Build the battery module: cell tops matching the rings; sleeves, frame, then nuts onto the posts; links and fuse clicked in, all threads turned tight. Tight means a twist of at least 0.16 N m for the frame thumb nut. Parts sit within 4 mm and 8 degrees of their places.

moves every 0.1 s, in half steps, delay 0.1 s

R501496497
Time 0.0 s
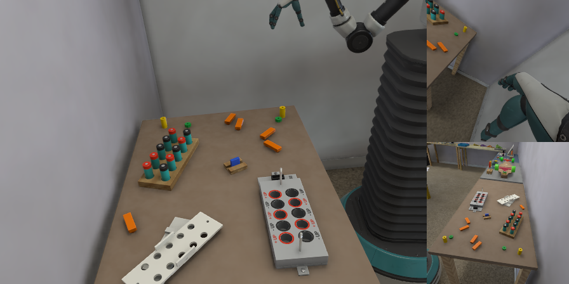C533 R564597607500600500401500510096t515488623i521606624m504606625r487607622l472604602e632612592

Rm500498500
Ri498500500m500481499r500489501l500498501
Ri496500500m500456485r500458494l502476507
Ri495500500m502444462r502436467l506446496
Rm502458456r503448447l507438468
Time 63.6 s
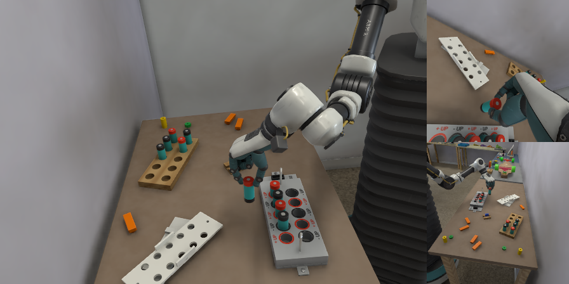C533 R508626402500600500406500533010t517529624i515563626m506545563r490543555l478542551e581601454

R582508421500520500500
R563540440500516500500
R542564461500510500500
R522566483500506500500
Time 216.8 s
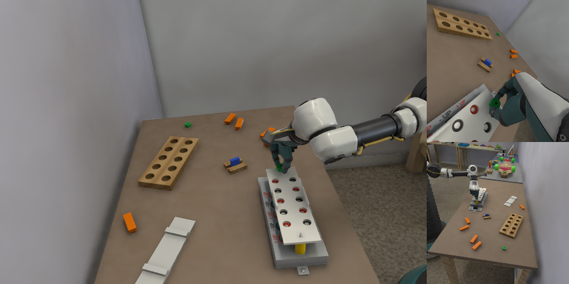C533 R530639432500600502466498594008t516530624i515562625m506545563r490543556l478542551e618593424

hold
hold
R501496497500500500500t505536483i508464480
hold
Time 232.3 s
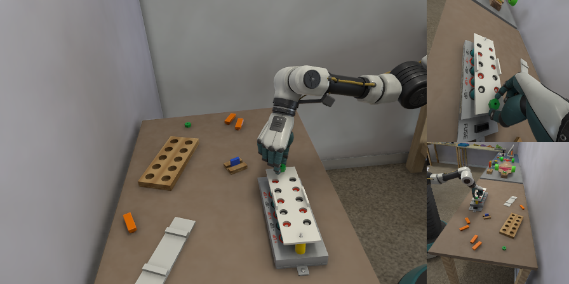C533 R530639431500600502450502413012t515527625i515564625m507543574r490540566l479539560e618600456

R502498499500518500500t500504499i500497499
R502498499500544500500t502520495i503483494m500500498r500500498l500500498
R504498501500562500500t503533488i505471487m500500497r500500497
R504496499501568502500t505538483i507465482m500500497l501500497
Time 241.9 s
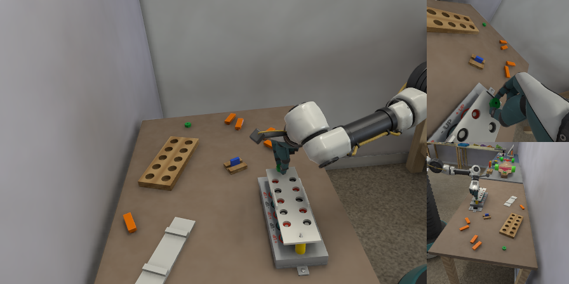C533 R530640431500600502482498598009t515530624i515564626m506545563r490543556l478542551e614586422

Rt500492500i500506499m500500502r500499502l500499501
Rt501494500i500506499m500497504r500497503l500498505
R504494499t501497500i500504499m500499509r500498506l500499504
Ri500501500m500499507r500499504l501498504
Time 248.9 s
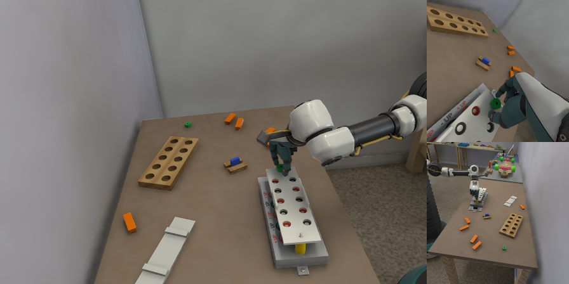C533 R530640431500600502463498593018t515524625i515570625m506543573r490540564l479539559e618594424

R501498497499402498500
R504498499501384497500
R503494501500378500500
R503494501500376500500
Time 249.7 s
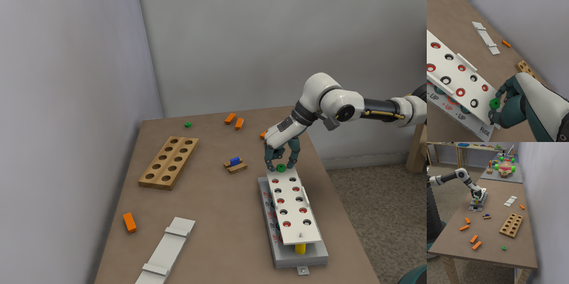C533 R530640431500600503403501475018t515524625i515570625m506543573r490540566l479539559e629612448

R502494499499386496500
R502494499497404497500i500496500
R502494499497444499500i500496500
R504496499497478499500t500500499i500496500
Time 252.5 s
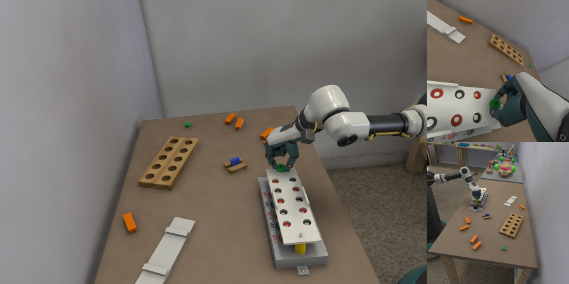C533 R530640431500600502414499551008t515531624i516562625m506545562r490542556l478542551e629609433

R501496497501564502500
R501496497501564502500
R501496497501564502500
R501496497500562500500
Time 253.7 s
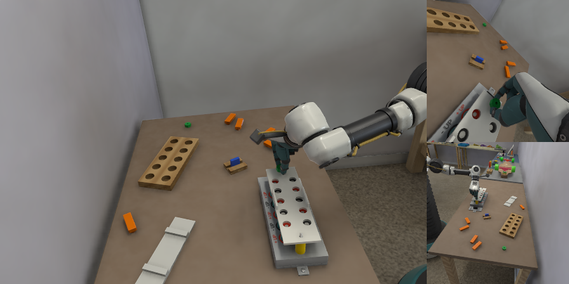C533 R530640431500600502482498598008t514531624i517562625m506545562r490542556l478542551e614586422

Rt501496500i497503500r500499500
Rt501493500i498504500m500500501
Rt502493500i499506499m500499505r500499502l500499501
Rt502496501m500499506r500499506l501498505
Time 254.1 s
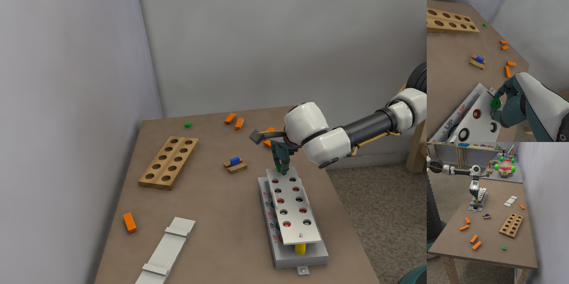C533 R529640431499600502482498598013t513527624i516566626m506545563r490542556l478542550e614586422

Ri499502500m500500506r500499505l500498504
Rm500500506l501498506
Rm500499505r500500502l500499504
R504496501500496500500i500499500m500499504r500500502l500500504
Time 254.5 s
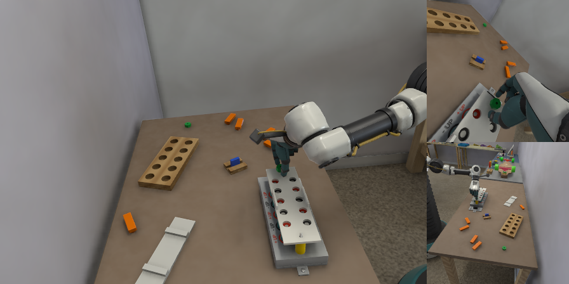C533 R530640431499600502482498598019t515523625i515571625m506544570r490540561l478539555e614586422

R504496499499476498500m500500502r500500502l500500502
R504496499499454498500r500500502
R504496501500440500500m500500501r500500502l501500501
R503496501500432500500r500500502
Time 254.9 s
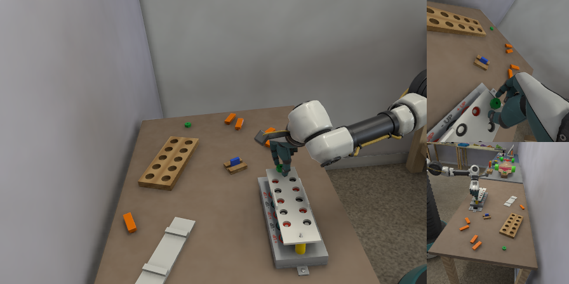C533 R530640431500600502467499595019t515523625i515570625m506544573r490540564l478539559e617593424

R502496499499412498500
R502496499499394498500
R504496501500382500500
R502496499500380500500
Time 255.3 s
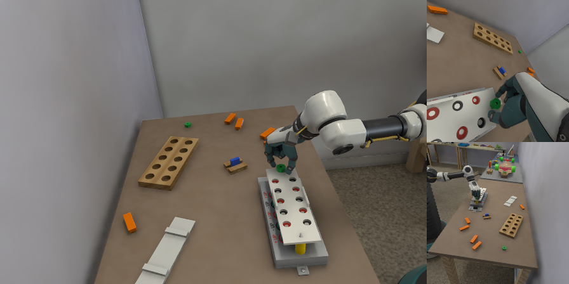C533 R530640431501600501421500561018t515523625i515570625m506543574r490540565l479539560e627607431

R502494499502378499500
R502494499499378498500
R502496499499378498500
R502496499499380498500t500506500i500495500
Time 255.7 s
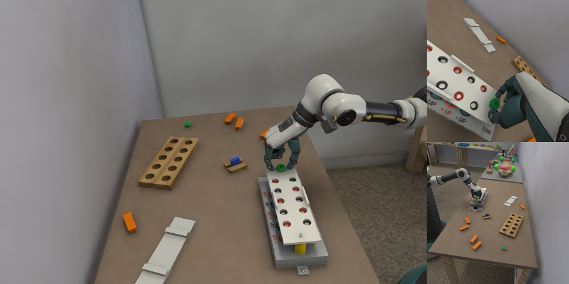C533 R530640431500600503401501485018t515523625i515570625m506543574r490540565l479539560e630612446

R501496497499384498500
R501494497497396497500t500506500i500495500
R502494499497432497500t499500500i500495500
R502494499497470499500t499500499i500495500
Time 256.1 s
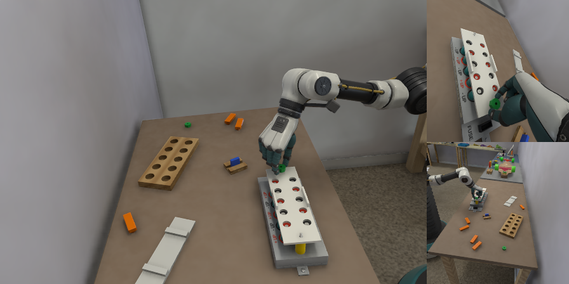C533 R530640431499600503440502420012t516527625i515566626m506543574r490540565l479539560e621603456

Ri500494500
R504496499500504500500t500503499i500498499
R504498501500526500500t501517496i502486495m500500499r500500499l500500499
R504498501500550500500t503531489i505473488m500500497r500500497l500500497
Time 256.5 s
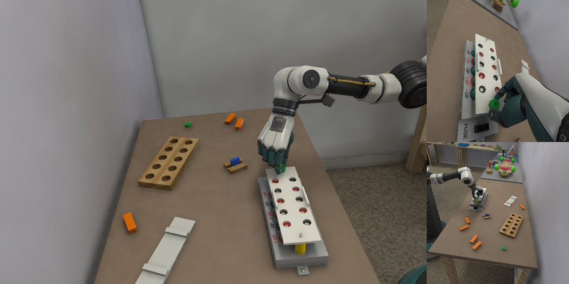C533 R530640431499600502450501413011t515527624i515563626m506543574r490540565l479539560e618601456

R504496499500566500500t505539482i508464480
R504496499501568502500t505537483m500500497r500500497
R503496497501568502500i507464480m500500497r500500497l501501497
R501496497501568502500m500500497
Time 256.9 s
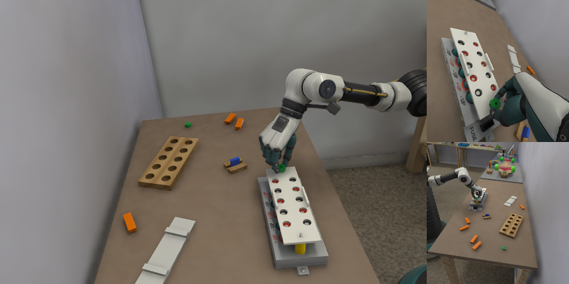C533 R530640431500600502421501438007t514530624i515562625m506543571r491540562l479539557e625608455

R501496497501568502500m500500497r500500497
R503496497501568502500t506537483m500500497r499500497l500500498
R503496497501568502500
R501496497501568502500m500500497r500501498l500500498
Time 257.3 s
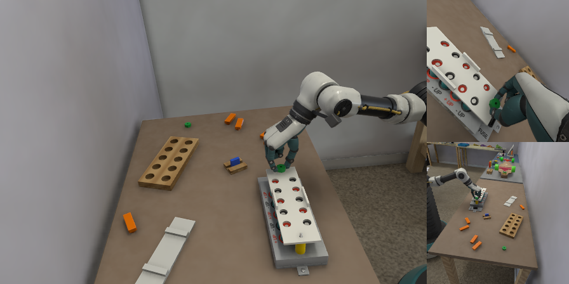C533 R530640431500600502402500480007t514530624i516562625m506544568r490540559l479540554e630612447

R501496497500568500500
R503496497502564499500m500500497r500501499l500501498
R503496497502544499500
Rt507537483m500501498r499501499
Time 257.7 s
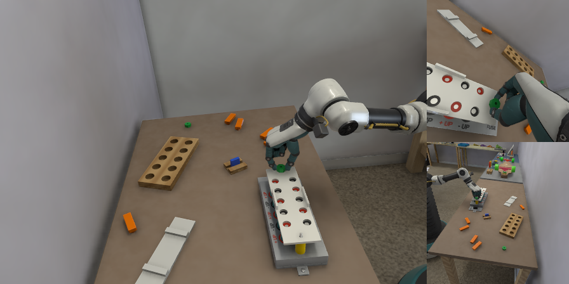C533 R530640431500600501403500525007t514530624i516562625m507544564r490541557l479540552e630611438

hold
hold
R501496497501522502500
R501496497501546502500
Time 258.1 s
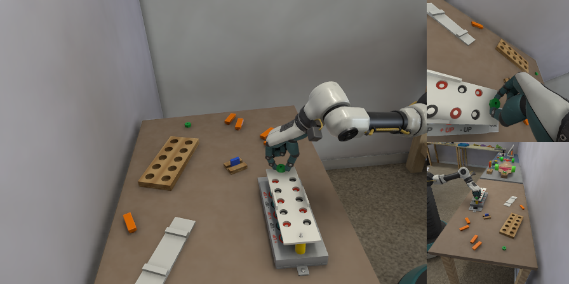C533 R530640432500600502406499533008t515531624i516562625m507545563r490542556l478541551e630611437

R503496497501560502500
R503496495500562500500
R501496497501564502500
R501496497501564502500
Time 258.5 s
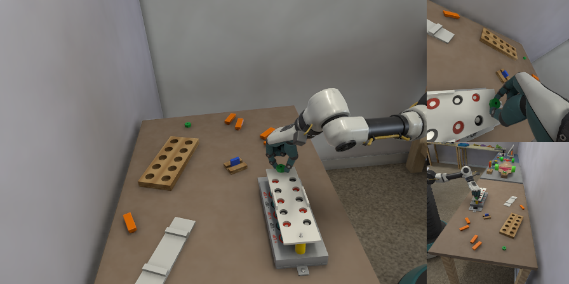C533 R530640432500600502423499563008t515531624i516562625m507545563r490542556l478541551e627607431

R501496497501564502500
R501496497500562500500
R501496497501560502500
R501496497501558502500
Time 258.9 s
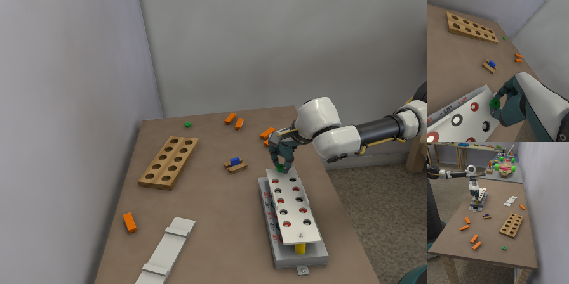C533 R530640432500600502456498590008t514531624i516562625m507545563r490542556l478541551e620597425

R503496497501540502500
R503496497500518500500
hold
Rt508536483i507464481r500501499l500501500
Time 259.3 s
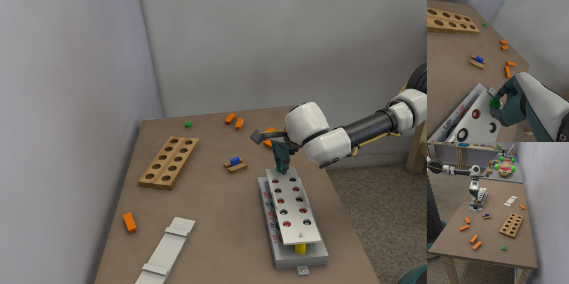C533 R530640431500600502482498598008t514531624i516562625m507545563r490542556l478541551e614586422

hold
R501496497t505523492i504477491r500501500
Rt500504499i501496499r500499500l500499500
R501494497t499498500i500501500
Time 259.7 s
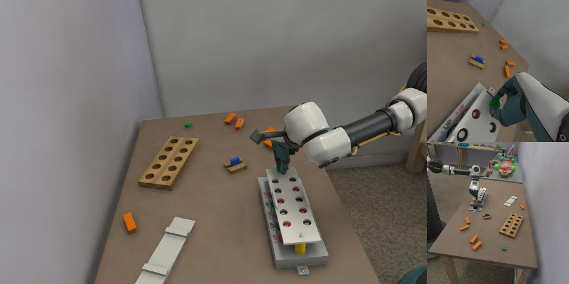C533 R530640431500600502482498598008t515531624i516562625m507545563r490543556l478542551e614586422

Rt499496500i499503500
Rt500492500i500506499m500500502r500500502l501500501
Ri500506499m500499506r500500504
Rt501496500i500504499m500498507r500501505l501499505
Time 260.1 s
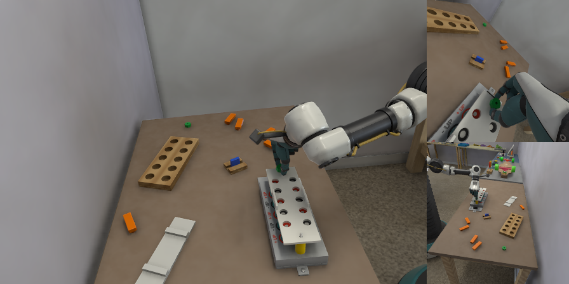C533 R530640431500600502482498598014t514527624i515567626m507545563r490542556l478541551e614586422

Rt501500500i500501500m500499507r500499506l500499503
Rm500500506r500500504l500499506
hold
R502496499500492500500r500500502l501499504
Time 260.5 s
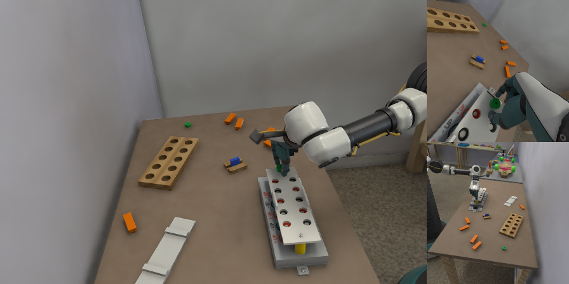C533 R530640431500600502482498598018t515523624i516570625m507543571r490541563l478540556e614586422

R502496499500470500500i499499500
R504496499500450500500m500500501
R504496501500440500500r500499501
R504494501499428498500
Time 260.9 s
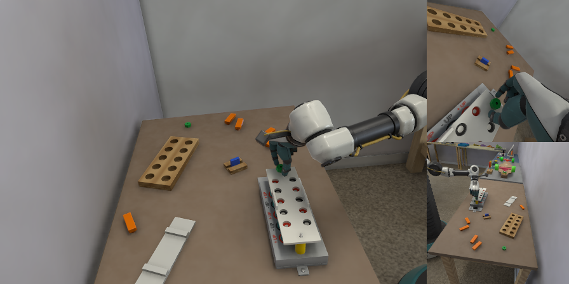C533 R530640431500600502465498594018t515524624i515570625m507543574r490541565l479539559e618594424

R502496499499408498500r500499501
R502498499499388498500
R503496501500380500500
R502496499500380500500
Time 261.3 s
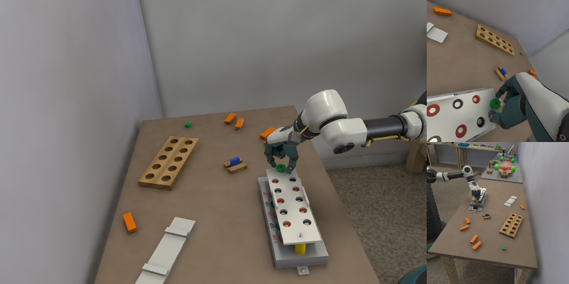C533 R530640431501600501418500558018t515524624i515570625m507543574r490540566l479539560e627607432

R502496499500378500500
R501496497499380498500
R502494499499382498500
R501494497499384498500t500504500i500496500
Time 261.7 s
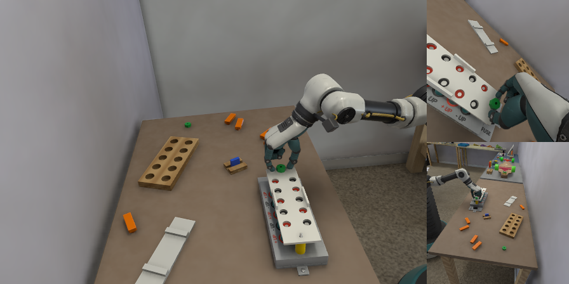C533 R530640431500600502402500480018t515524624i515570625m507543574r490540566l479539560e630612447

R502494499499386498500
R502494499499398496500t500504500i500496500
R502494499497434497500t500504500i500496500
R503496497497472499500i501496500
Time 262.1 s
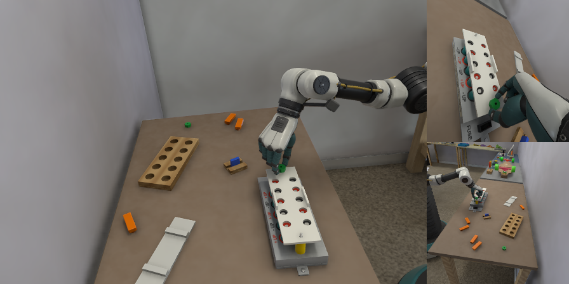C533 R530640431499600503442502419013t515527624i515566625m507543574r490540566l479539560e620603456

Rt500499500i501496500
R504496499500506500500i501496500
R502498499500528500500t501508498i501493498
R502498499500552500500t502523493i503480492m500500497r500501498l500501498
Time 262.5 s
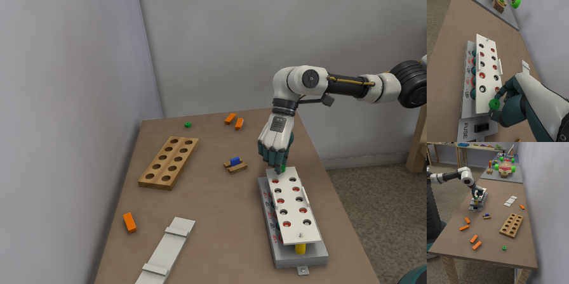C533 R530640431500600502451501413012t515527624i516563626m507543574r490540566l479539560e618600456

R504498501501566502500t504536485i506468484r500500497l501500497
R504496499501568502500t504538483i506466482m500500497l501500497
R504496499501570502500t505537483m500500497r500500497l501500497
R504496499501570502500m500500497r500500497
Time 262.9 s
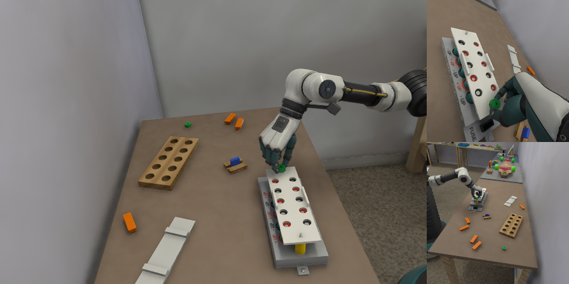C533 R530640431500600502422501438007t514530624i516561625m507543571r490540563l479539557e625608455

R502496499501568502500i506465481m500500497l500500498
R502496499501568502500m500500497r500500497l500500498
R501496497501568502500
R503496497501568502500t507536483m500500497r500501497l500501498
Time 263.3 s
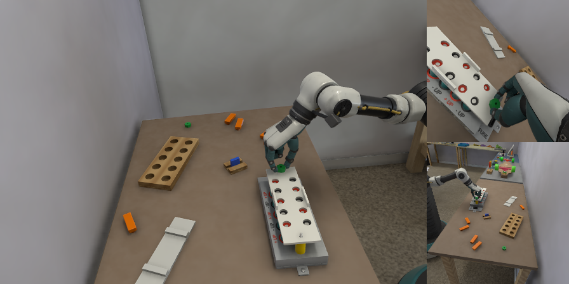C533 R530640431500600502402500480007t513530624i517561625m507544568r490540560l479539554e630612447

R503496497501568502500
R502496499500562500500t508536483m500500497l500501498
R504496499500540500500t509536483m500501498r500501498
hold
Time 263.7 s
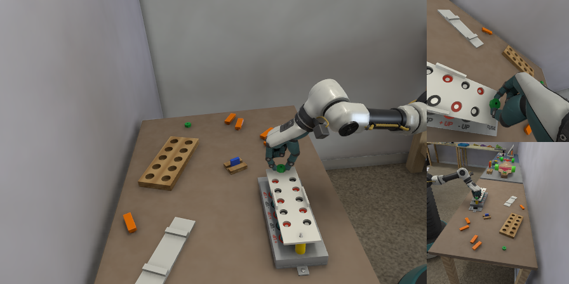C533 R530640431500600502403499524007t512530624i517561625m507544565r490541558l479540552e630612438

R503496497
Rm500501499r499502499l500501499
R503496497500500500500
R503496497500516500500
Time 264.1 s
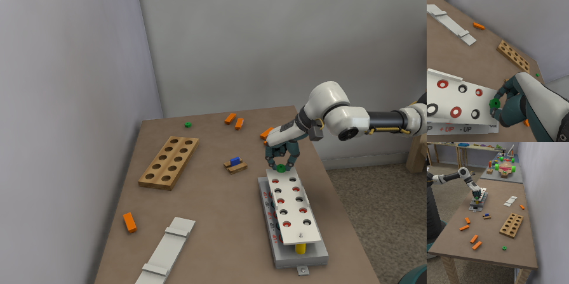C533 R530640432500600502405499531008t514530624i517562625m507545563r490542556l478541551e630611437

R503496497500538500500
R501496497501556502500i506466482
R503496497501562502500
R503496497501564502500
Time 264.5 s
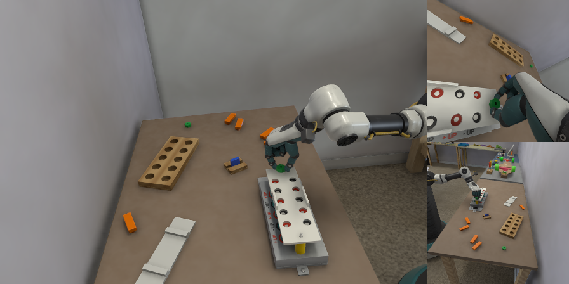C533 R530640432500600502414499551008t514530624i516562625m507545563r490543556l478542550e629609433

R501496497500562500500
R501496497500562500500
R501496497501564502500
R503496497501562502500
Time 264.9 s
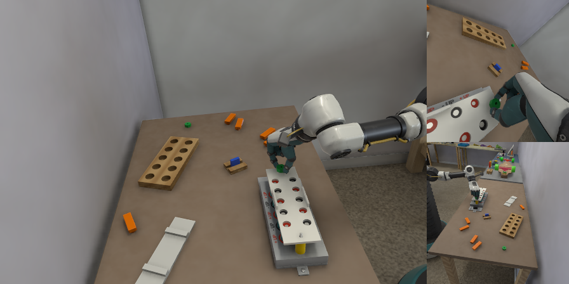C533 R530640431500600502442499582008t514531624i516562625m507545563r490543556l478542550e623601427

R503496497501560502500
R503496497500548500500
R503496497500528500500
Rt510535483
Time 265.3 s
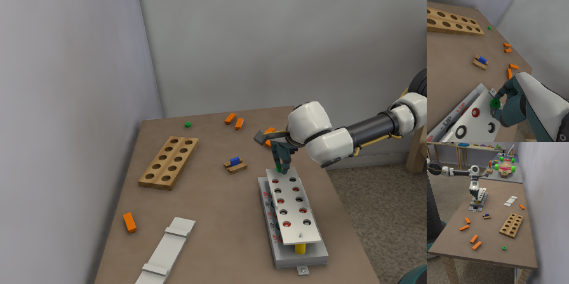C533 R530640431500600502478498597008t513531623i516562625m507545563r490543556l478542550e615588423

hold
hold
Rt505521493i503480492
R503494497t499502500i500498500
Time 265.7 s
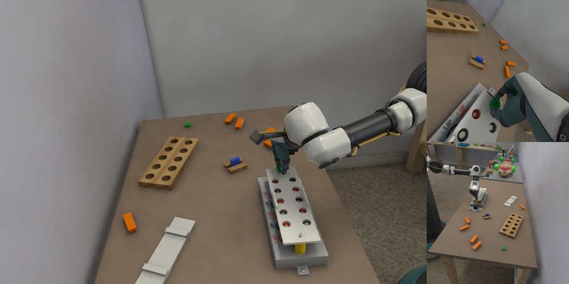C533 R530640431500600502482498598008t514531623i516562625m507545563r490543556l478542550e614586422

Rt499498500i500502500
Rt500496500i501503500
Rt501493500i500505500m500500502r500499502l500499501
Rt502494500i500505499m500498506r500498504l500499503
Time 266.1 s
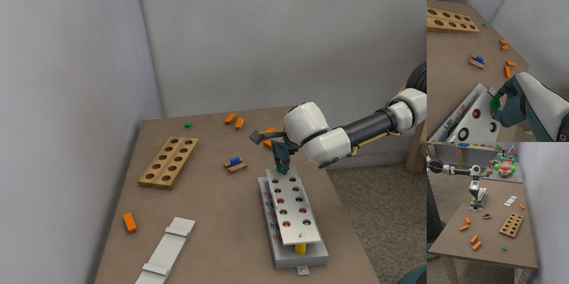C533 R530640431500600502482498598012t512529624i515566626m507545563r490543556l478542550e614586422

Rt502496501i500504500m500498507r500497505l501498506
Ri500501500m499498508r500499506
R503496501m499500506l500499502
Rt501501500r500500502l500500502
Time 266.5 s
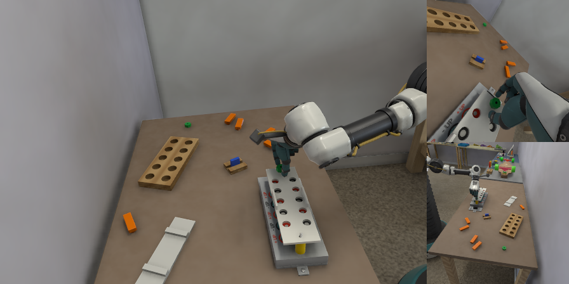C533 R530640431500600502482498598019t514523624i515571625m507543570r490540561l478540556e614586422

R502496499500490500500r500500502
R504496499500468500500r500500502
R504496501500448500500m500500501r500500502l501500502
R504496501500436500500r500500502
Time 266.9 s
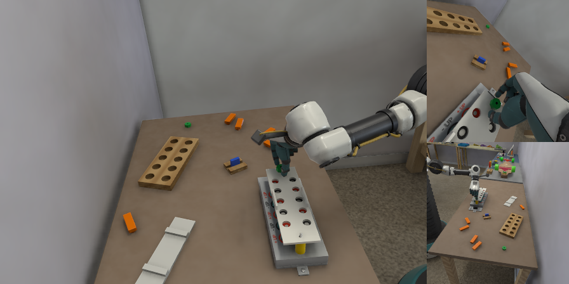C533 R529640431500600502474498597018t515524624i515570625m506543573r490541564l478539557e616590423

R502496499499420498500
R502496499499406498500l500500501
R502496499499396498500
R503496501500394500500
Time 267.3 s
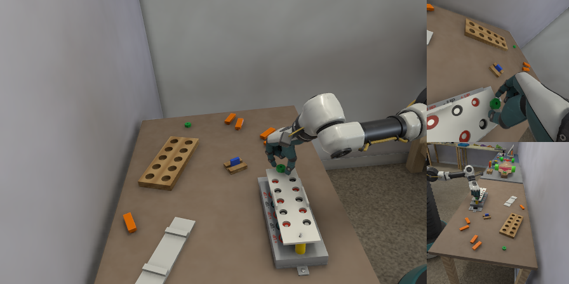C533 R530640431500600501429499571018t515524624i515570625m506543574r490541566l479539559e625605429

R504496499502394499500
R504496499502394499500
R501496497499394498500
R502496499499394498500
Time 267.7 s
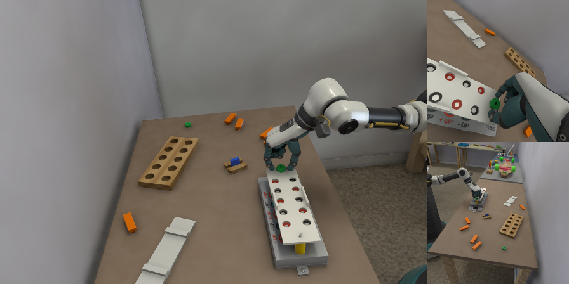C533 R530640431500600503400500506018t515524624i515570625m506543574r490541566l478539560e630612441

R502494499499394498500
R502494499499394498500t500505500i500495500
R502496499499394496500
R502496499499400496500i500495500
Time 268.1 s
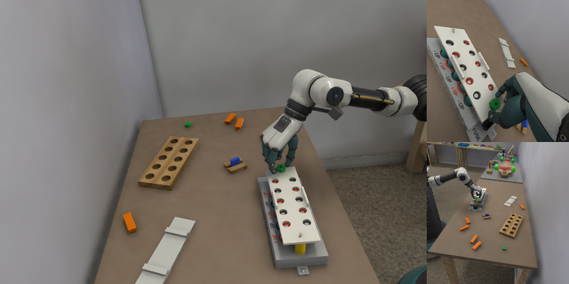C533 R530640431499600503420501440017t515525624i516570626m506543574r490541566l478539560e625608454

R502494499497432497500t500499500i500495500
R504494499497470499500i500495500
R504496501i500495500
R504498501500504500500
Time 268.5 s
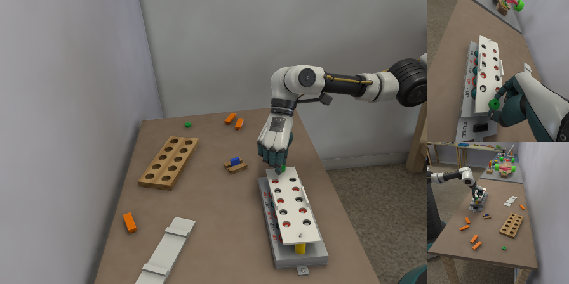C533 R530640431500600502457501410012t516526625i516563626m506543574r490541566l478539560e617599456

R503498501500526500500t501515496i502486495m500500499r500500499l500500499
R502498499500550500500t502529490i505473487m500500497r500500497l501500497
R504498501501566502500t504538483i507464479
R504496501501570502500i507465481m500500497r500500497
